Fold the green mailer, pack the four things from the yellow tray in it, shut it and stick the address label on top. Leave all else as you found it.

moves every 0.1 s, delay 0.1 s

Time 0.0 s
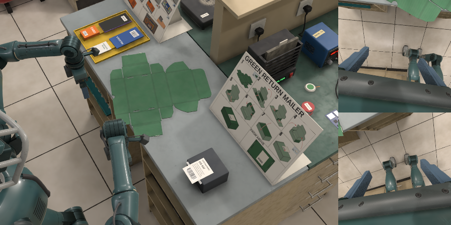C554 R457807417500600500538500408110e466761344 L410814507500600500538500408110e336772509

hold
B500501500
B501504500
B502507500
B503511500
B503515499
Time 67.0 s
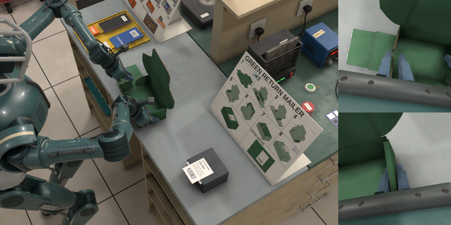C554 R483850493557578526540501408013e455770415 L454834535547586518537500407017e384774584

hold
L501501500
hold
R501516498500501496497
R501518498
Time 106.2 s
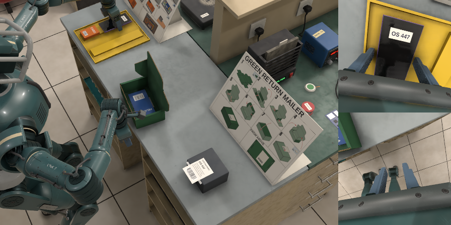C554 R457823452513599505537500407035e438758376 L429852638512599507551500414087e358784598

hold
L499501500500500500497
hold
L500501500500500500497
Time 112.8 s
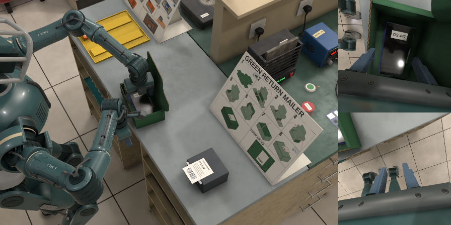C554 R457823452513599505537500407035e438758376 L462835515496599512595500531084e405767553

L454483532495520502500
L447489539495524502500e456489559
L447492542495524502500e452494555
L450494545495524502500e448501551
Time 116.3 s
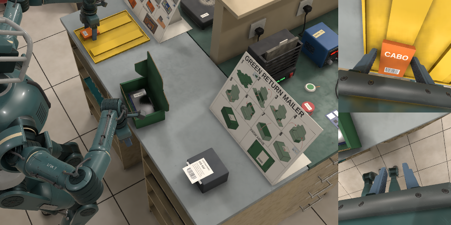C554 R457823452513599505537500407035e438758376 L400852620487599492551500414076e337783601

hold
L500501500500500500497
hold
L499501500500500501497
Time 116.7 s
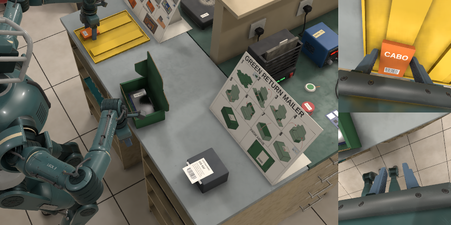C554 R457823452513599505537500407035e438758376 L400852620487599492551500414071e337783601

hold
L499501500500500500497
hold
L499501501500500500497
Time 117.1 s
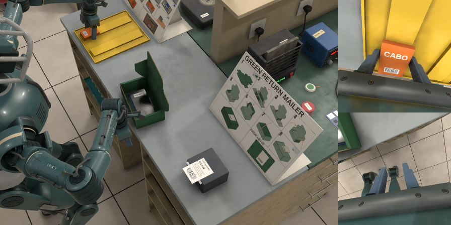C554 R457823452513599505537500407035e438758376 L400852620487599492551500414065e337783601

hold
L500501500500500501497
hold
L500501500500500500497
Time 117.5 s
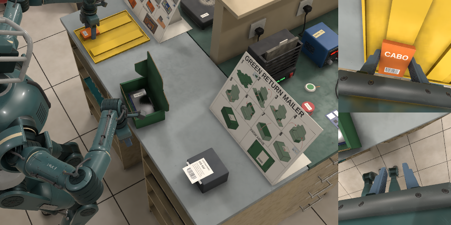C554 R457823452513599505537500407035e438758376 L400852620486599492551500414059e337783601

hold
L500501500500500500497
hold
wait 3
L500483500
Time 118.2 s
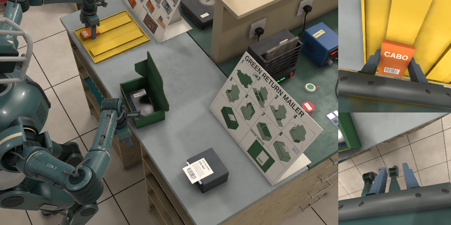C554 R457823452513599505537500407035e438758376 L400852620487599492551500414057e337783601

L501465498500501500500e496489499
L507461485500505500500
L513471470500510500500
L521481454500516500500
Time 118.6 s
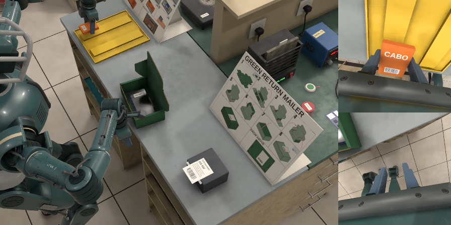C554 R457823452513599505537500407035e438758376 L402839614486599493545500410057e337779601

L525488443500520500500
L527492437500523501500e527490497
L527493436500523500500e532487495
L526492437500524500500e534487493
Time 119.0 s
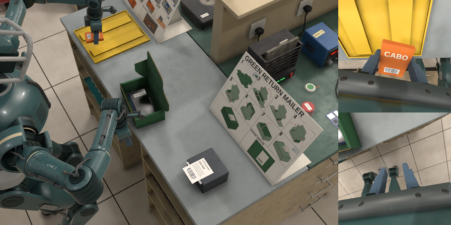C554 R457823452513599505537500407035e438758376 L413835589484599498515501401057e347776600

L524492436499525500500e538488490
L524492436499525500500e543489486
L525491436499525500500e546489482
L526491436500527500500e547489478
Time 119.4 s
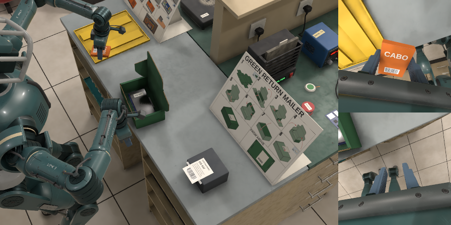C554 R457823452513599505537500407035e438758376 L423832563484599503479500402057e364771594

L528492436500528500500e550490472
L531493438499528500500e551492466
L535494441499528500500e550495461
L540496445500529500500e548498456
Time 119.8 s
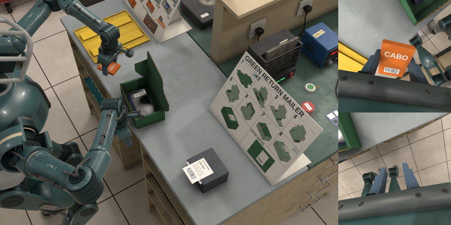C554 R457823452513599505537500407035e438758376 L435829537487599509442500418057e385767581

L545498448500530499500e545501451
L551501452500531499500e542505447
L552504457500530500500e536510446
L546510470500524500500e527513454
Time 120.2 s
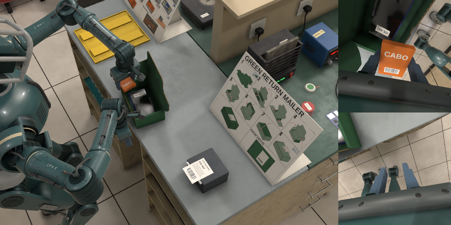C554 R457823452513599505537500407035e438758376 L455829517491599514413499451057e403769559

L535516484500516499500e518514467
L521512495500508499500
hold
hold
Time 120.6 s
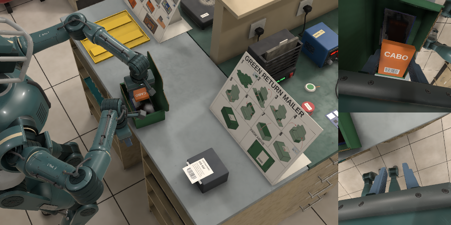C554 R457823452513599505537500407035e438758376 L465833512494599515407499465057e408773549

hold
hold
L502512501
L504525501
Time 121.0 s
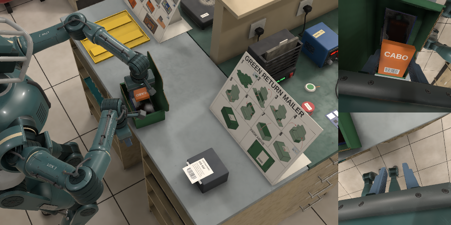C554 R457823452513599505537500407035e438758376 L465834512494599515407500464057e408774549

L504533500
L502532500
L500525500
L500517500500500500506
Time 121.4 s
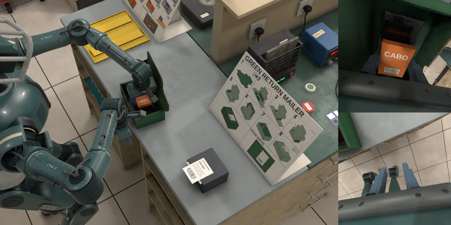C554 R457823452513599505537500407035e438758376 L466847513494599515407500464057e410781549

L500508500e500500499
L500504500
hold
hold
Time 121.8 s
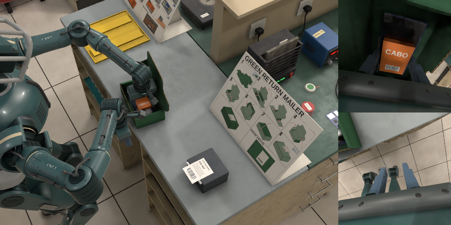C554 R457823452513599505537500407035e438758376 L466848513494599515407500464063e410781548

L499504500500500500500
hold
hold
R513498507501487499500 L499484500
R524497515502475499500 L498465500500501500497
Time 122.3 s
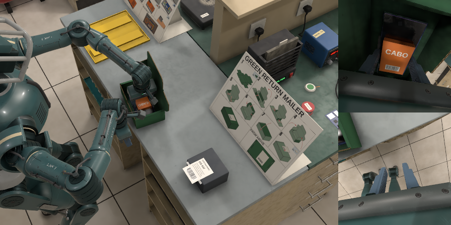C554 R457823452513599506539500408035e438759376 L466848513494599515407500464063e410780549

R529496519502469499500 L497458503500508499500
R528496519502469499500 L494468507501516499497
R529496519502468499500e509502514 L491479512502524499500
R529497519503468499500e510502515 L489486515503529499497e487487521
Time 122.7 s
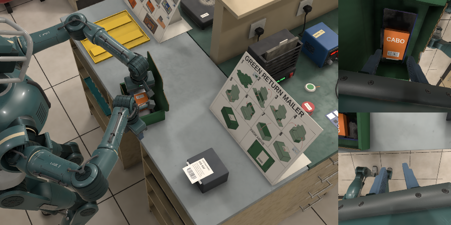C554 R469821459511598514574502432035e442760381 L464834514498599516402501479057e406773554

R529496518503468498500 L488488515503532499500e486487523
R528496518503468498500 L489488515502532499497e485488523
R527496518502469498500 L489489514502532500500
R528496518502469498500 L489489514502532499497
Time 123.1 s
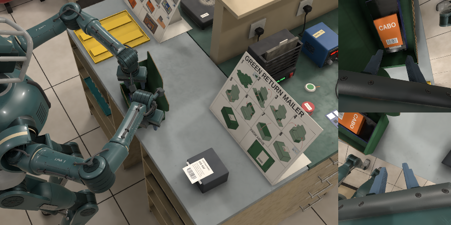C554 R481819466504598521596502472035e447763389 L460829521507598518403503524051e400768563

R528496518503468498500 L490489514503532499500
R528496518503468499500 L491488514503532499497
R527497517503468499500e511507534 L492488514503532499500e482495521
R525497516502470498500 L492489515502532499497e480495521
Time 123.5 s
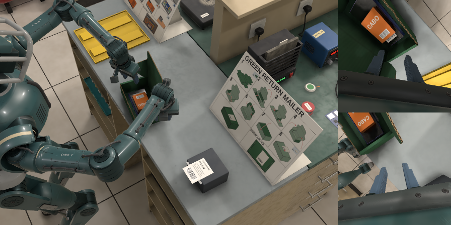C554 R493818474496597525599500516035e452767402 L455824526517597516424503565045e393766573

R516498510502481498500 L494489515502533499500
R507499504501493499500 L495489515502532499497
L495488515503532499500
L495489514503530499497
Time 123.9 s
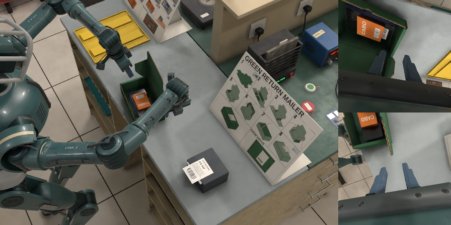C554 R498817477491596525592498538035e454768408 L453820532524596510456502590039e387766579

L497493509502520500500
hold
L501500500500501500500
R500500500
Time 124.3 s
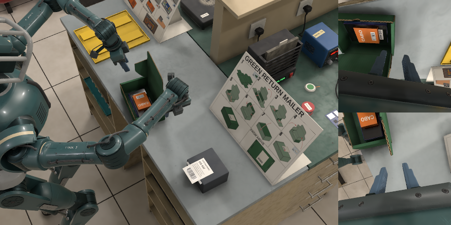C554 R499817477492596525592498538035e454768408 L452817536527596505483499599036e382767584

hold
hold
L500500499
R500499501
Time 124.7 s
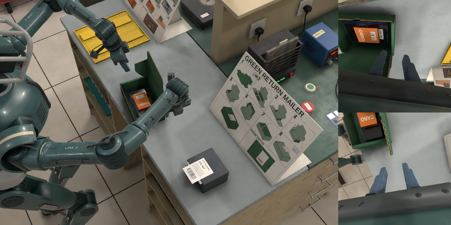C554 R498817477492596525593498538035e454768408 L452817536527596505483499599036e382767584

L499500499
hold
L500500500
hold
R498503506500500500483 L507503501500499500482
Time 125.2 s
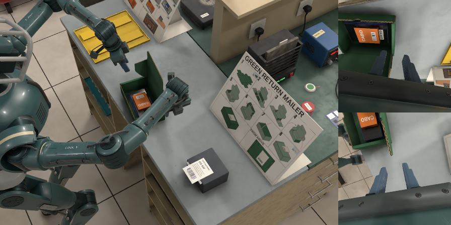C554 R498817478492596525592498538035e454768408 L452817535527596505483499599036e382767584

R494509517 L517508502500498500500
R490511527500500500481 L527510504500498500478e515504489
R488507530 L532507506e517502486
R490501524500500500487 L525502505500499500484
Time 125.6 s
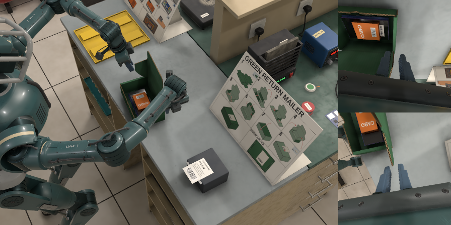C554 R496820485492596525593498538012e454769413 L460820537527596506481499598012e387768580

R494499512 L512500502
R498500503
L501499499
R498500501500507500500
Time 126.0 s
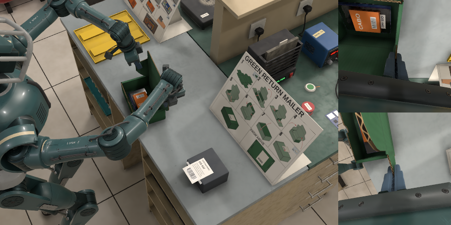C554 R494820490492597525593498538003e455768416 L465820538527596506480499598002e389769578

R494500500500519500500
R491500499501529500500e496489483 L500499498500499500500
R490500499501533500500e495486484 L500499497500496500500
R490499500501535500500e495486489 L500499496500494500500
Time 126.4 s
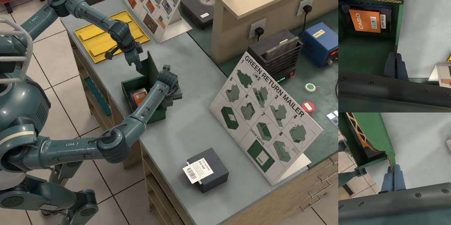C554 R491820489499596527600498510003e453765410 L465820538527596507478499598002e389769578

R490499502501537500500e494485493 L500499496500493500500
R490499503500538500500e494484499 L500499496499493500500
R490499504500539500500e494482504 L500499496499493500500
R491500505500537500500e494482509 L500499497500493500500
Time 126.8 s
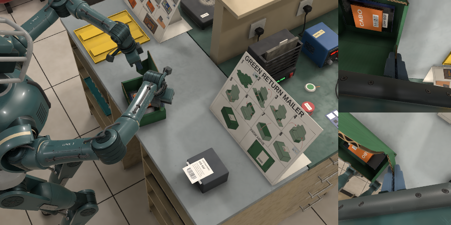C554 R487820490512596524591499459003e451759409 L465820537526596509468500595002e390768576

R492500506500536500500e494483513 L500499497500494500500
R493500506500534500500e494485516 L499499498500496500500
R493500506500531500500e494486517 L499500499
R494501505501528498500 L497501499501500499500
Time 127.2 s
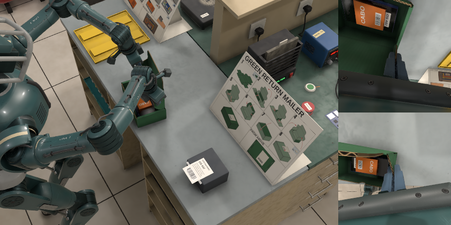C554 R484820493522596516560500420003e449752415 L465820536526596511461500592002e391767575

R493502504502525496500 L496502498502500496500
R492503502504520492500 L494503497503498492500
R491504499505514488500 L492504496504495488500
R491507497506508484500 L491506496505495484500
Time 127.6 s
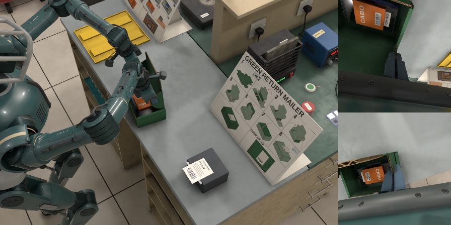C554 R481821494534593512532501405003e446747418 L464821535533593514459500591002e389767578

R490509495507503481500e497495494 L490508496507497481500
R490510495507501480500e502504492 L490509497508499480500
R491511494507500480500e507513494 L490510498508501480500
R492513495507499480500e508514501 L490512499509502481500
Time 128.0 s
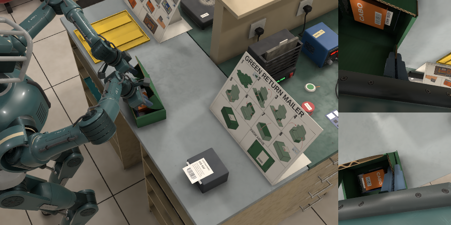C554 R477823493555581519529503404003e445746416 L460824533554581523457503590002e386768580

R493513495507499480500e510517506 L491512499509501481500
R493513496506499481500e513525508 L493512499509501481500
R495514497506499481500e515532509 L494512499509501482500
R496511498505499486500e512530506 L496510500507501486500
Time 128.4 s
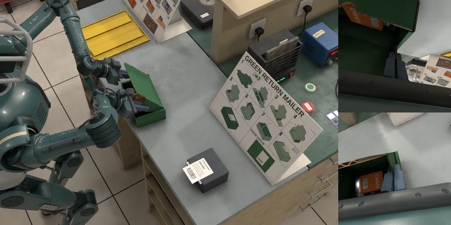C554 R474829491577557528532502405003e451757418 L456829532576557530461503592002e387774581

R498506498503500493500 L498504500504500493500
hold
L500500500
hold
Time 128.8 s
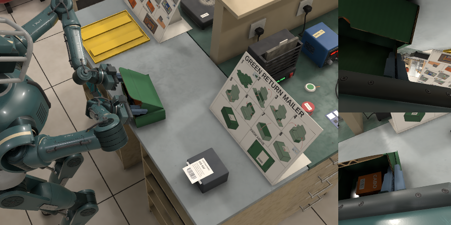C554 R473831491582548531533503406003e452761419 L455831532581548532462502593002e388776580

L500500500500499500518
hold
R500500500 L500500500500500500500
hold
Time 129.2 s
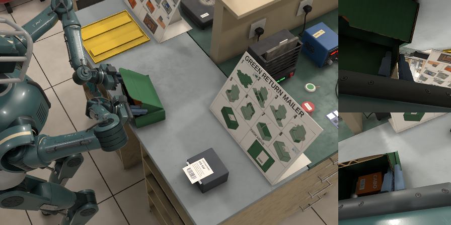C554 R473831491582548530533502406003e452761419 L455831532581548532462502592020e389776580

L492495497
L477486491
L469481498
L472483518
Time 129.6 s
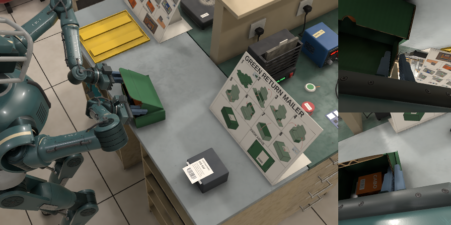C554 R473831491582548530533502406003e452761419 L448827530581548532462502592020e387773581

L482487528502506496510
L493489521505516489500e452499530
L501489508508524483500e451509528
L504489499509528481500e447523527
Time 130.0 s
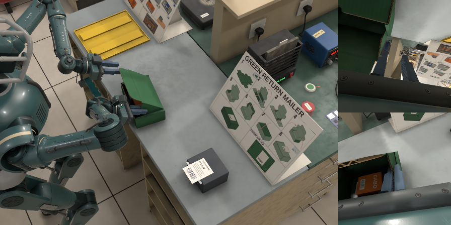C554 R473831491582549530533502406003e452761419 L444821538592535518481501598030e368773593

L504490497510530480500e441535524
L504490496510531479500e442534518
L502491496510529480500e452529511
Re500500501 L500494497509524484500e466521505
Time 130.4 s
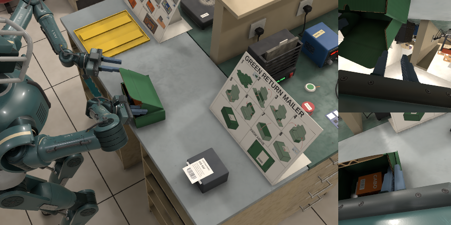C554 R473831491582549530533502406003e452761419 L445817536598507480521488597030e346786601

L500495497507520487500
L500495497506518488500
L500495498506517488500
L499495498506517488500e500501500
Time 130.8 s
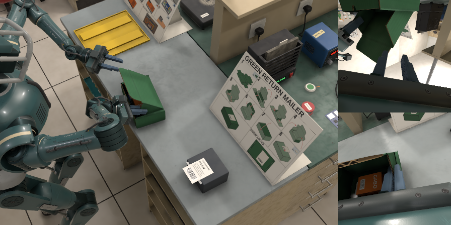C554 R473831491582549530533502406003e452761419 L445815536589494455542474587030e339791601

L499495497505517489500
L498495495505519488500
L497494495507523484500
L496494495509528482500
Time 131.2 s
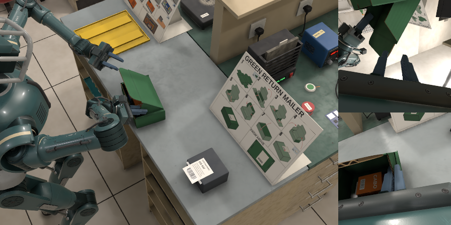C554 R473831491582549530533502406003e452761419 L445813535572483433556458571030e344789601

L495495496510531481500
L494496497510532480500e543489490
L493497498510531479500e548494486
L494497499509527482500
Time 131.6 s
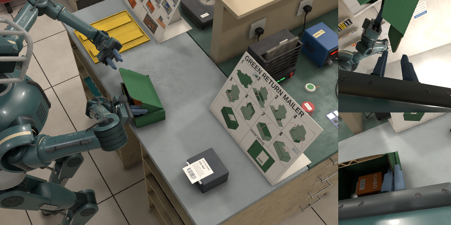C554 R473831491582549530533502406002e452761419 L442811534531480407564432536030e362785597

L496498500505516489500
hold
hold
hold
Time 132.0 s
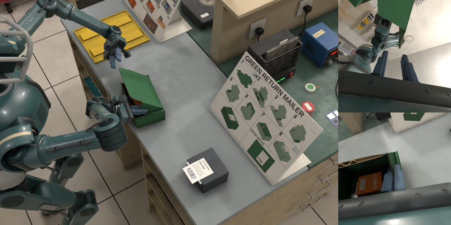C554 R473831491582549530533502406003e452761419 L441811534515482403561425524030e368784595

L511498487499500502500
L519496475499501504484
L519496470499501503500
L512498477499500501476
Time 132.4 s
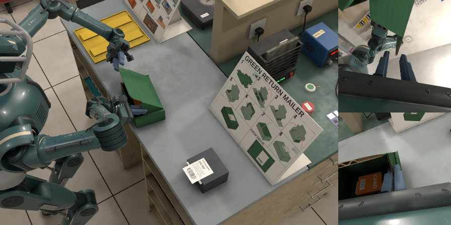C554 R473831491582549530533502406003e452761419 L447810526515481403564427524015e374785592

L505499487
L502500495
hold
hold
hold
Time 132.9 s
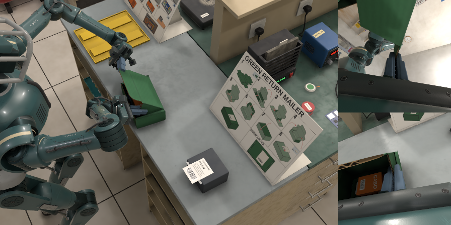C554 R473831491582549530533503406002e452761418 L448810523515481403564427524002e375785591

R499499501500499499518
hold
hold
hold
R498499499 L499501500501500498500
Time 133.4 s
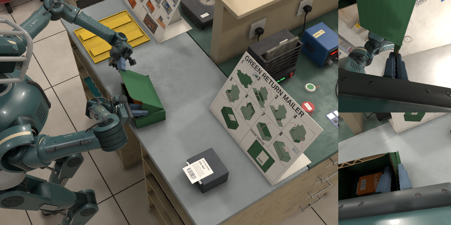C554 R473831491582548531534502406020e452761419 L448810523515481403564427524002e375785591

R486492493 L495506498506500485500
R477483486499498501530 L492512497511500471500
R488481477495490504500 L491517496514500464500
R508483469491481507500e478478422 L492518497514500462500e500497500
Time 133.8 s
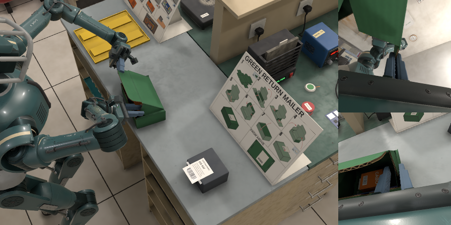C554 R467826487581549532536502407027e450757411 L446813522511487401543411516002e375786591

R521487465489475510500e465480409 L495518498514500462500e500492500
R522488466488473511540e458482422 L497517498514500463500e500492500
R514489478488475509540 L498515499512500467500e498494500
R507490491488479507540e476478486 L500513500511500472500e499493500
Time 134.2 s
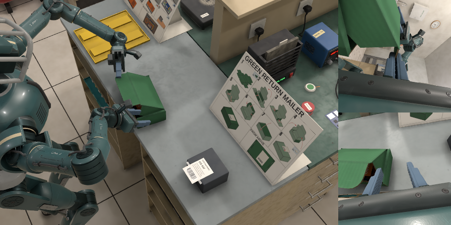C554 R473822475562563546562496422059e439751384 L444819521507500400498400499002e375784591

R503492499487481506500e488484500 L501513501510500474500e500492500
R500492504485480506500e498492505 L502512501510500473500e500491499
R496493509484478506500e507501509 L503512501510500471500e500491499
R493494512482476506500e516510512 L504513502511500469500e499491499
